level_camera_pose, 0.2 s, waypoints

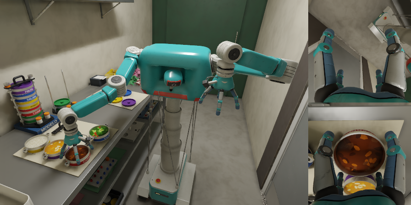R -389 648 671, 0 100 0, -90 0 -43, 126, tips 0 -73 123, 73 0 123, 0 73 123, -73 0 123. L 268 356 648, 0 100 0, -94 0 33, 126, tips 0 73 123, 73 0 123, 0 -73 123, -73 0 123. Base. Camera 696, 0 47 88, 100 0 0
R403662418500600500410500457126t500500500i500500500m500500500r500500500 L567589412500600500406500533126t500500500i500500500m500500500r500500500 B500500500

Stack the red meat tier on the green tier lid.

R403665418500600500410500457126m500499500
